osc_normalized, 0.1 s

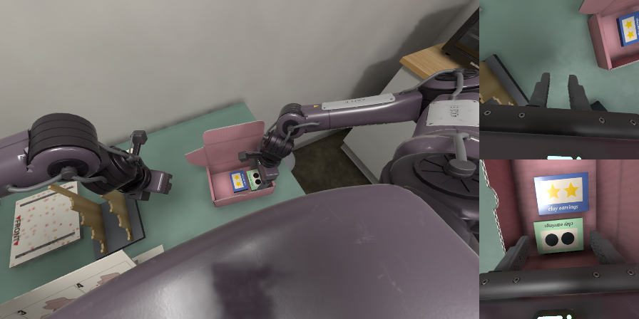R 356 -217 872, 8 19 -98, 98 -20 4, 88. L 390 75 1016, 21 -15 -97, -57 -82 0, 26. Base. Head -26 60. Camera 116 -30 1514, 44 -22 -87, -43 -90 0

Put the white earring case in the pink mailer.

[-0.022, -0.007, 0.104, 0.000, 0.000, 0.000, -0.60, -0.002, 0.000, 0.001, 0.000, 0.000, 0.000, 0.52, 0.000, 0.000, 0.000, 0.000, 0.000]
